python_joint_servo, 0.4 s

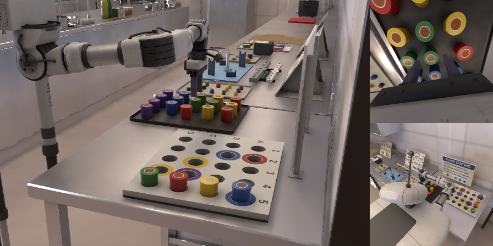R joints 1 98 -88 95 -82 91 -86, 601 392 81, -1 0 -100, 2 -100 0, 56. Torso joints 640. Base. Camera 1018 -999 487, -29 89 -34, 95 32 2
arm.servo_j([0.015, 1.704, -1.532, 1.663, -1.428, 1.596, -1.506])
arm.gripper.move(0.056)
torso.move(0.640)
base.move(0.000, 0.000, 0.000)

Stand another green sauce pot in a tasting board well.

arm.servo_j([0.014, 1.694, -1.543, 1.665, -1.438, 1.587, -1.513])
